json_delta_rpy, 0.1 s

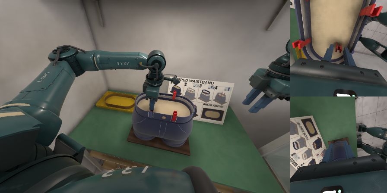R 498 -210 357, -1 0 -100, -98 -22 1, 32. L 422 143 282, 0 1 -100, -98 -21 0, 32. Base. Head 25 40. Camera 106 36 611, 69 32 -64, 42 -91 0

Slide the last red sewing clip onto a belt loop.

{"left": {"grip": 0.00}}
